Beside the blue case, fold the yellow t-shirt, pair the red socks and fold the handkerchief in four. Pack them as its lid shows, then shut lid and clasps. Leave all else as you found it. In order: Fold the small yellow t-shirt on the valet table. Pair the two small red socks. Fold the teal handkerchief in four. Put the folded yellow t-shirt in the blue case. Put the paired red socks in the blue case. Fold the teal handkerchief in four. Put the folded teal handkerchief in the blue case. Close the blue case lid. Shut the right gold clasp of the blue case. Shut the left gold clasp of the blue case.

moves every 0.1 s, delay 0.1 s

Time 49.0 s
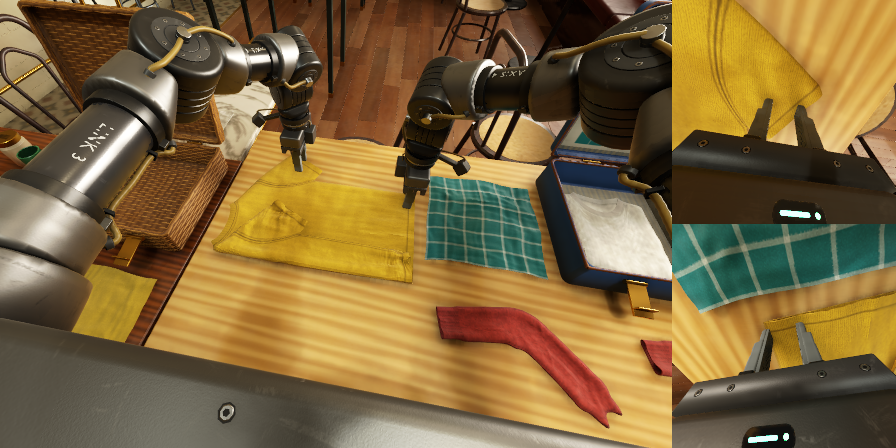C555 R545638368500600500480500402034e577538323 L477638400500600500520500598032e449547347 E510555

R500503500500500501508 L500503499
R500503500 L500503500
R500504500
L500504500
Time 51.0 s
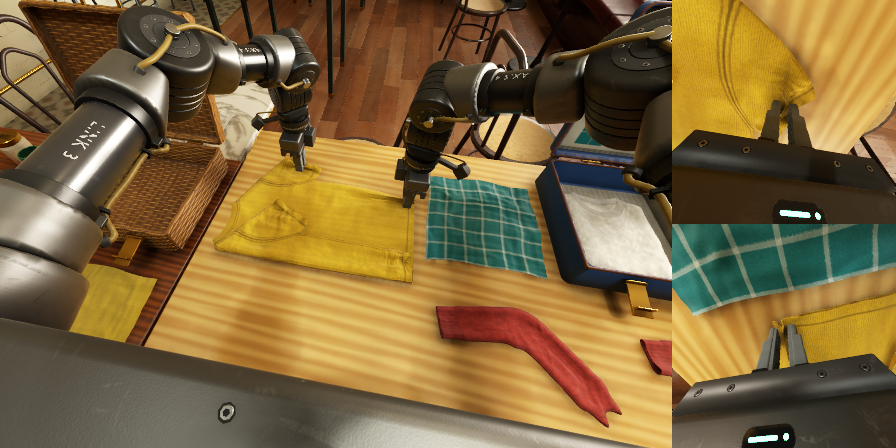C555 R544638366500600501480501402009e578539323 L477638398500600501520499598008e447547348 E510555

R499503498499500500495 L499504497500500500495
R499503497 L499503497
hold
R500504498 L500504499
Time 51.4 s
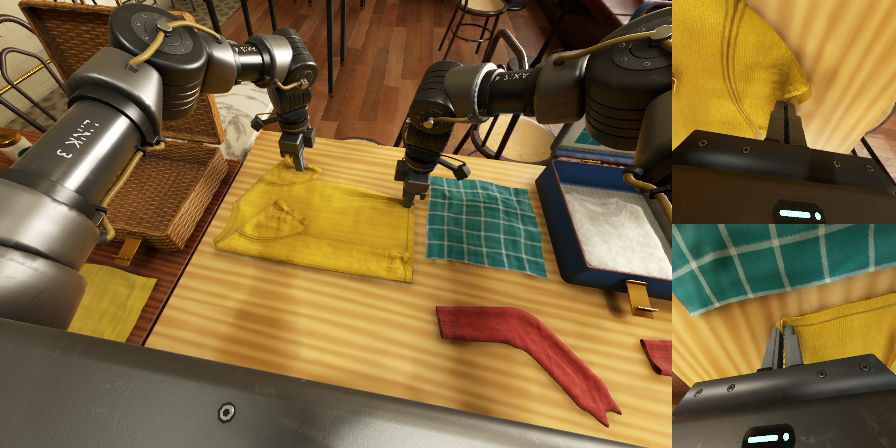C555 R544638366500600500479500402005e579539323 L477638397501600501520499598003e445546348 E510555

hold
R500503499
hold
hold
R500504499
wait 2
R499500498 L499497497498500501500
R499496497499499500500 L499491496
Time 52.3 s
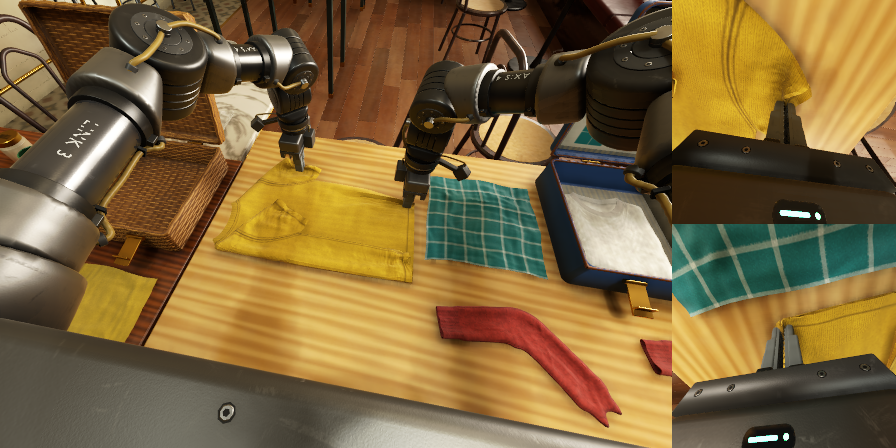C555 R544638366500600500479500402005e579539323 L477638397501600501520499598003e445546348 E510555

R499493497 L499486495
R499490497 L499483494
R499489497501500500500 L499481492
R499490496502500500500 L498481491
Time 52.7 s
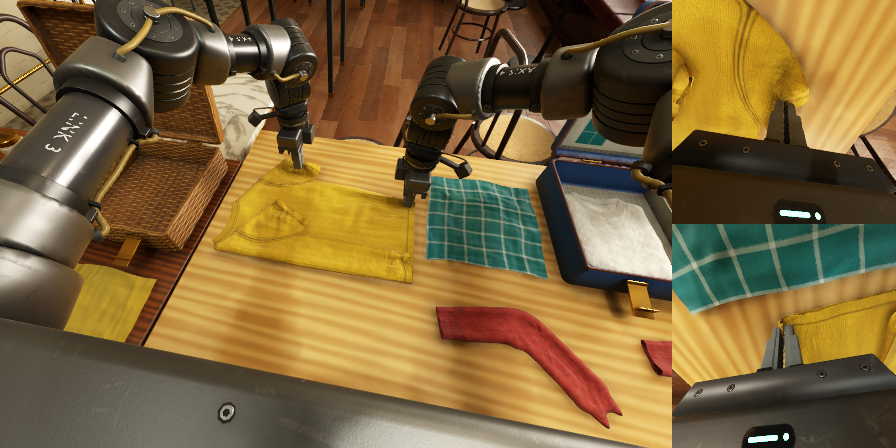C555 R544635364500600499480499402005e579536322 L476633395500600499520501598003e443542347 E510555

R499491496503500500500 L498482489501500500500
R499490495504500499500 L497481487502500500500
R499490494505500499500 L497481484504500499500
R499490492506500499500 L496480482504500499500
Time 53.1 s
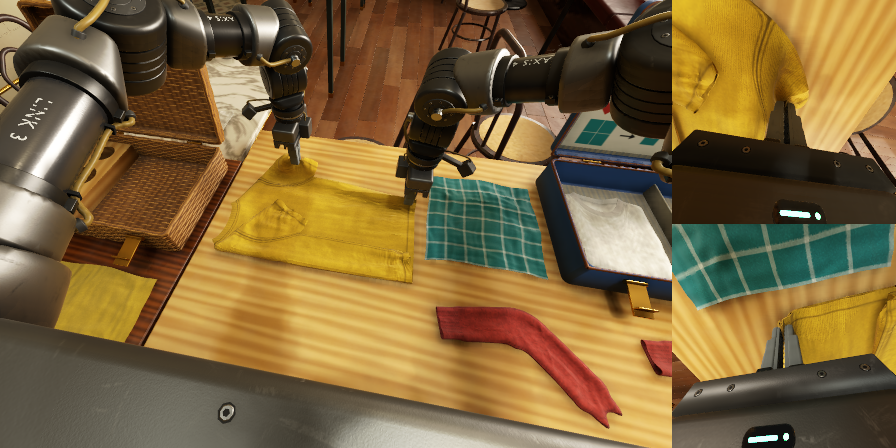C555 R543632363500600503480503402005e582533321 L475625390500600501520499598003e436536347 E510555

R498491492506500498500 L496482480505500499500
R498491492507500498500 L496482478505500499500
R499492491508500498500 L495484477506500499500
R499492491509500499500 L495486476506501498500e475486492
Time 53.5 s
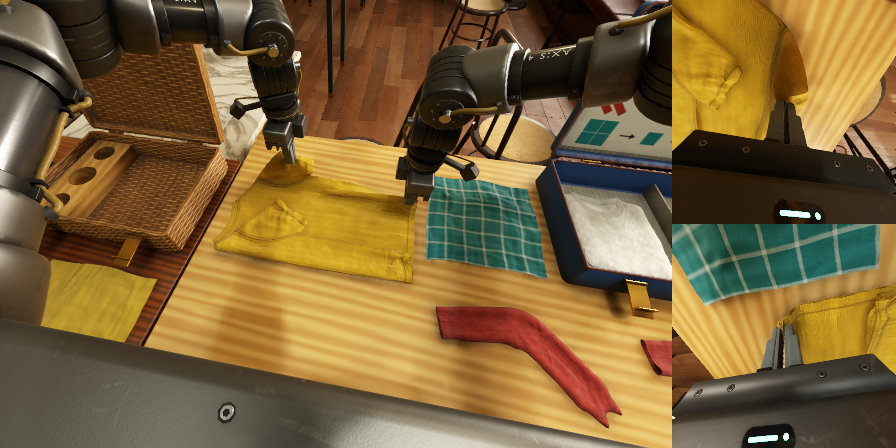C555 R543628359503599512480513403005e585529320 L474618382501600509520491598003e424530345 E510555

R498494491509500498500 L495489475507500498500
R498496491509500498500 L495492475507500499500
R498497491510500498500 L495496475507500499500
R498499491510500498500e496495500 L495500475507500498500
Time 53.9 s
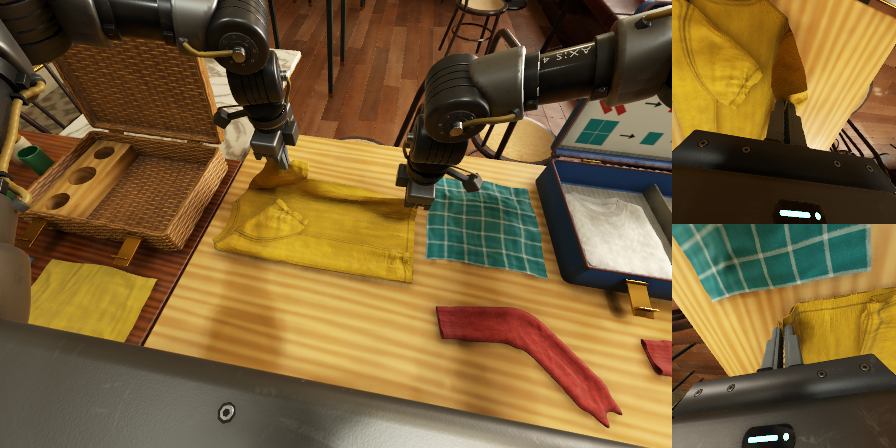C555 R542625356505597525481526405004e587526319 L472612372503598519520481596003e415525342 E510555

R498501491510500498500e493496501 L495504475507500498500
R498502492509500498500e491499502 L495507476507500499500
R499504493509500498500e490501502 L495510477506500499500
R500506494510500498500 L496512478506500499500
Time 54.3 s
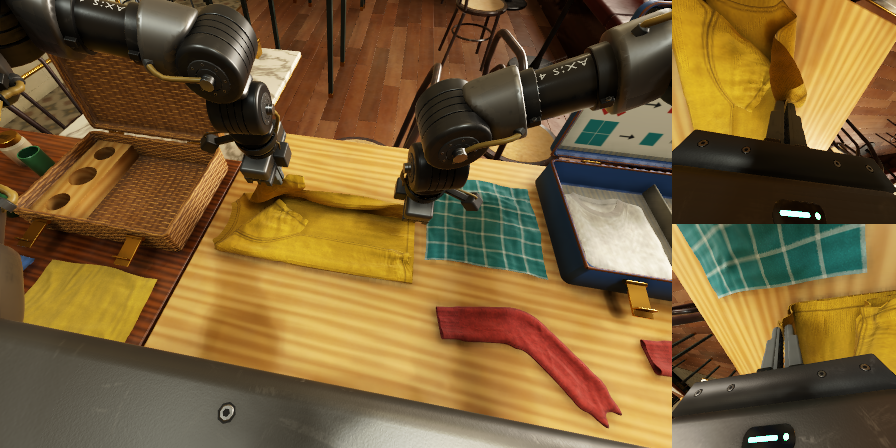C555 R541625352508592539482540410004e584525319 L470614362506595529519470593003e410525341 E510555

R499507494510500498500 L496514478505500499500
R499507495509500498500 L496515479505500499500e508503504
R499507496508500498500 L496515481505501499500e513497503
R500507496507500498500 L497516482504501499500
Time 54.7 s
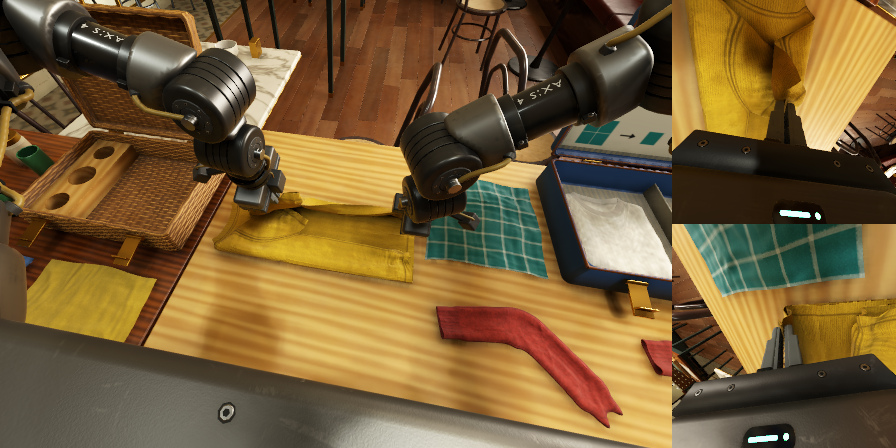C555 R541628350510585551483552416004e579527321 L468619353507593537519463591003e411528342 E510555

R500508497507500499500 L497516484502500500500
R499507498506500499500 L497515486502500500500
R500507499505500499500 L497514488501500500500
R500507499504500499500 L497514489
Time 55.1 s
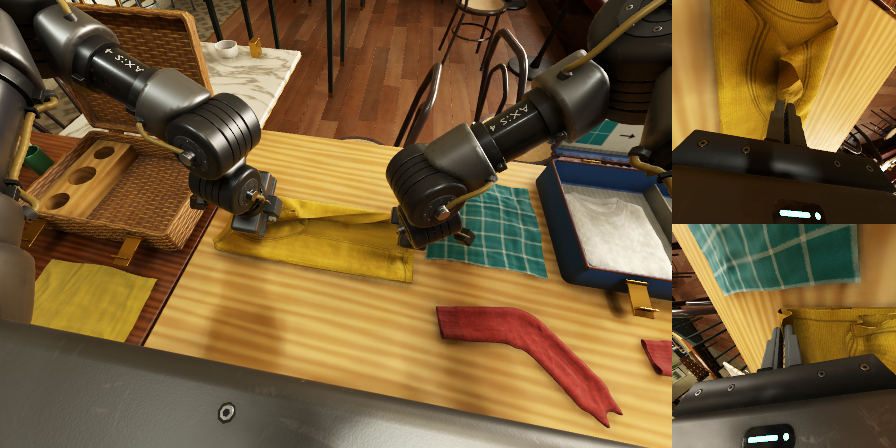C555 R541630349512580559484560422004e572530322 L466626346508591541519458589003e416530344 E510555

R500507499503500499500 L498513490
R500507500503500499500 L499512491
L499507494
hold
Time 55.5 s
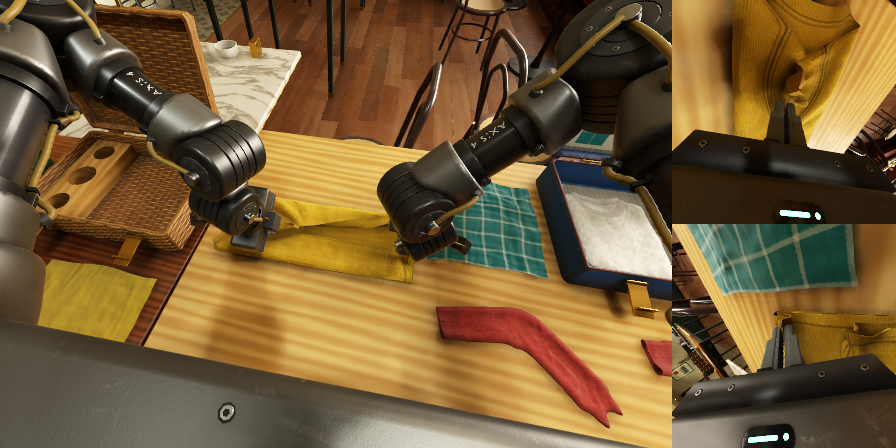C555 R541634348513577563485564425004e567535323 L465632342508591541519458589003e420536345 E510555

hold
L500500500
R500500500500500501510 L500500500500500500510
R500499499499501501505 L500499500499499500505
R500499498498501501512 L500499500499499500510
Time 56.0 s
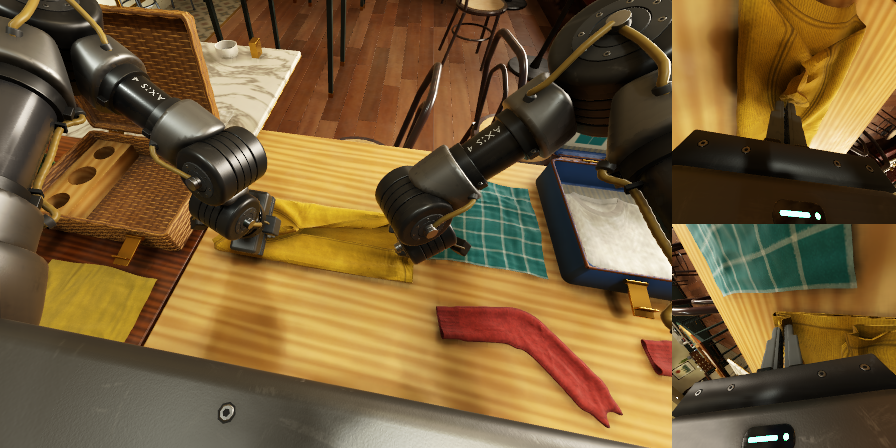C555 R541634349513576563485564425004e568535323 L465632341508591541519458589003e420536345 E510555

R500498497 L500499500498500500500
R499499497498500500513 L500499500497500500514
R499499497497500500500 L500498501496500500500
R499500497496500501500 L499499501495500501509
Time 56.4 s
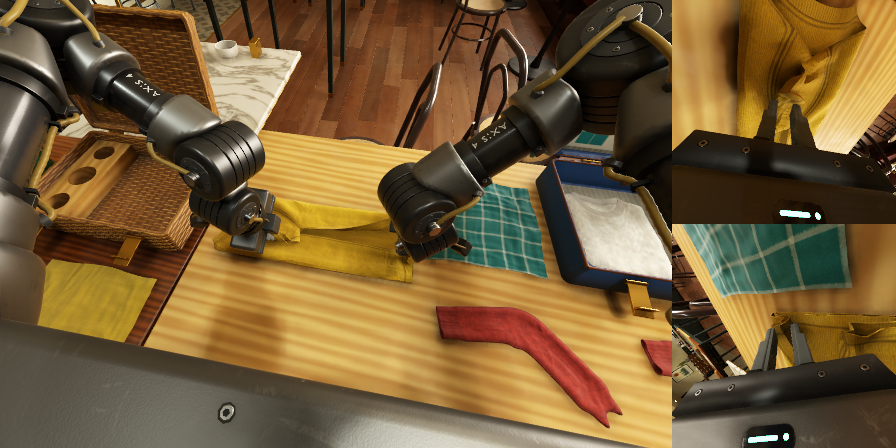C555 R540633347512579561484562423022e569533323 L465631342508592538518462590020e417535345 E510555

R500500497495500501500 L499500501495500501500
R500500497495500501500 L500500502494500501511
R500500498493500501500 L499500502492500502500
R499501497492500502503 L498500504490500502509
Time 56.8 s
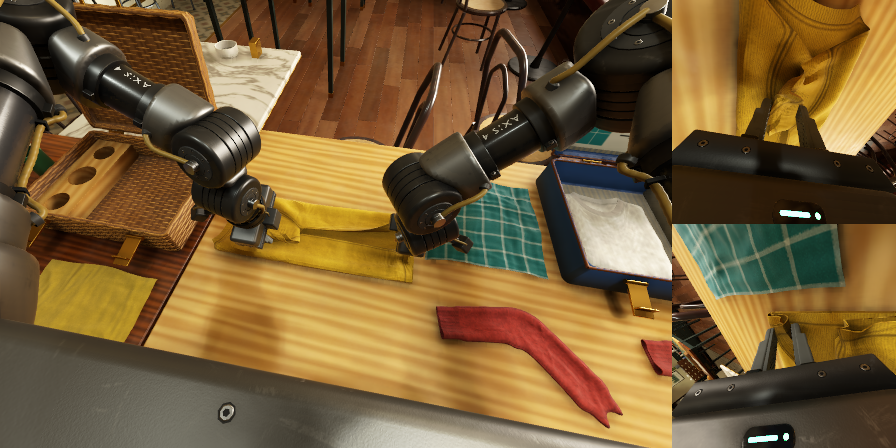C555 R540633346512582556483557420022e572533323 L465631342507595531519468593041e414535344 E510555

R499501497490500503500 L498500504489500502500
R499501497489500503500 L497500504489500502504
R500501497489500502497 L497500503490500502500e496496498
R499501496489500502500 L498500502492500502500
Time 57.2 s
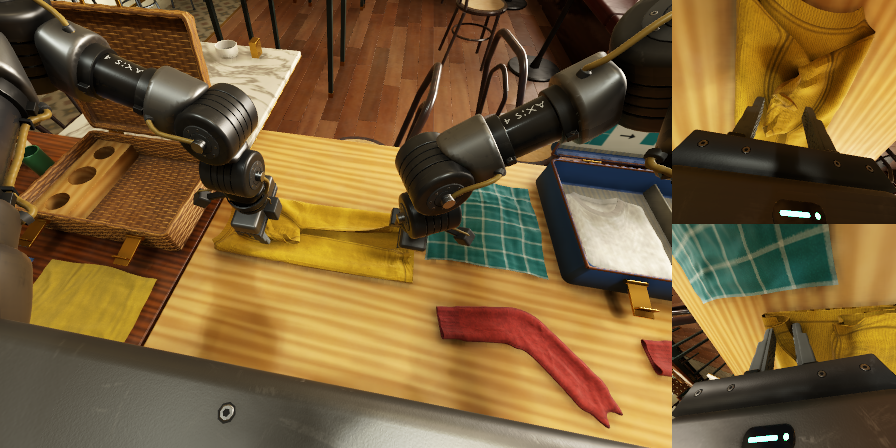C555 R540634345509589544481545413025e579532322 L464631344504598517520483597054e409534343 E510555

R499501496489500502500e508497498 L498500501493500501500
R499501496489500502500 L498502501494500501500
R499501496490500502500 L498503500494500501500
R499501496490500502500 L498504500495500501503
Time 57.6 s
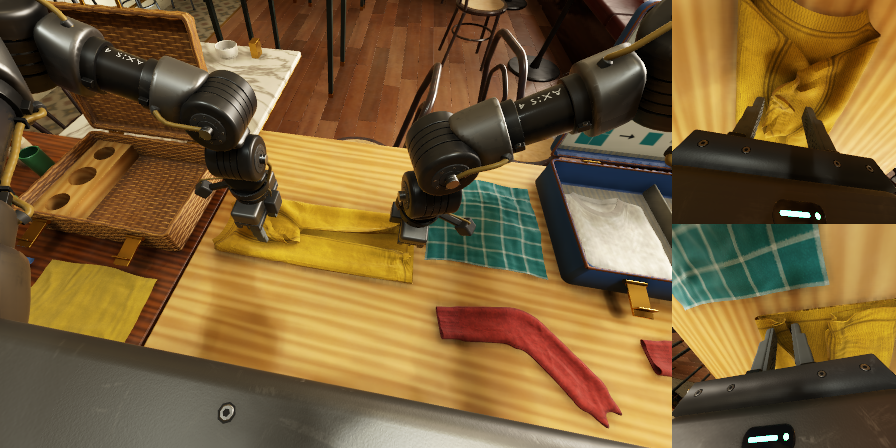C555 R540634344506595530480530407022e583531321 L463632345502600506520494598054e409534342 E510555

R500501495490500502500 L499504500496500501500
R500501496491500502503 L499504500497500501500
R499501496492500502500 L499502498
R499500496492500502500 L499501497
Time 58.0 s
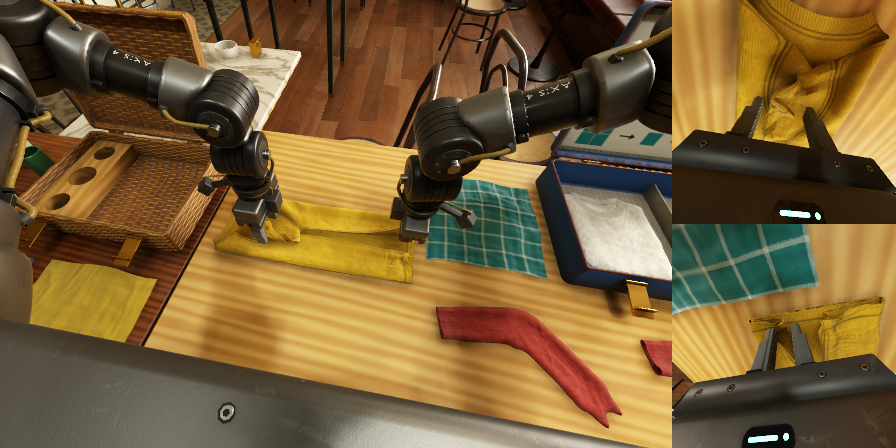C555 R539635342503599516480517404024e586532320 L463634345500600500520500598057e409535343 E510555

R499499495493500502500 L498500493
R499499495493500502500 L498500490
R499500495494500501500 L498499487
R500501496495500501497 L497500485
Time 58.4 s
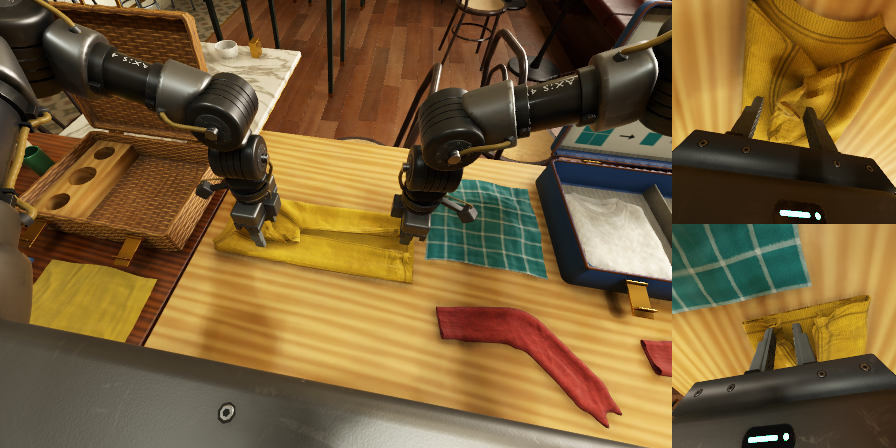C555 R539635340500600506479506402025e588533320 L462634342500600500520500598057e409535343 E510555

R500501496496500501500 L497500485
R500500496 L497500486500500500497
R499499496499500500500 L498499486
R499499496 L497499485
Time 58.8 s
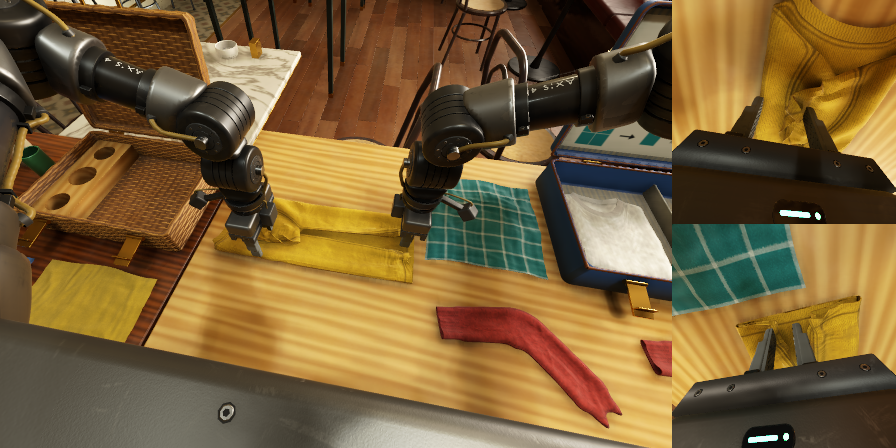C555 R539635338499600500479500402025e588533320 L461634336500600500520500598057e408535342 E510555

R499498496 L497499486
R499497496 L497500486500500500496
R499497496 L498500487
R499497495 L498499489
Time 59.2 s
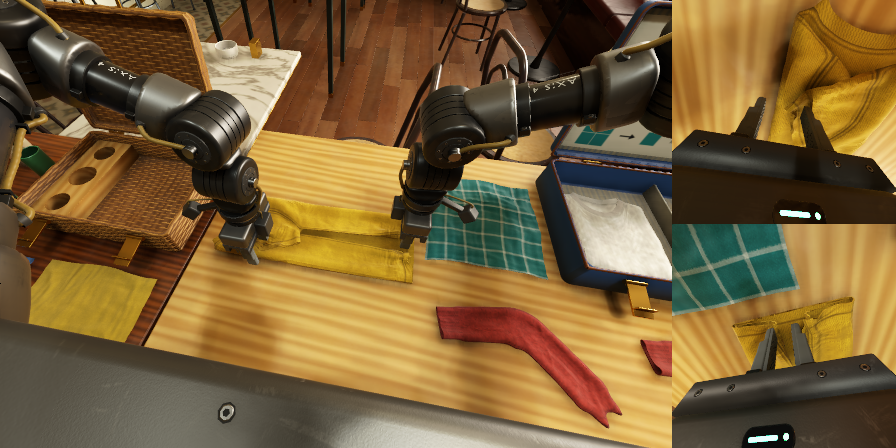C555 R538634337499600500479500402022e588533320 L460634330500600500520500598050e407536342 E510555

R499496495 L499497492
R499494494500500500504 L500495493
R499491493 L500492494e503490499
R499488493500500500507 L500489495500500500496
